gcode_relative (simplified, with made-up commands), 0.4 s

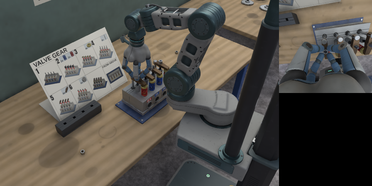R 428 58 194, 0 0 -100, -87 -49 0, 19, tips 0 -19 156, 20 0 157, 0 20 157, -19 0 157. Base. Camera -172 883 996, 43 -61 -67, -82 -58 -1

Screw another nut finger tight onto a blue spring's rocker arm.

G91 G1 X0.9 Y12.7 Z27.1 A0.2 B-0.4 C4.2 S23.6
M100 (thumb) 0.0 -2.1 0.6
M100 (index) 2.6 0.0 0.1
M100 (middle) 0.0 2.5 0.1
M100 (ring) -2.5 0.0 0.1
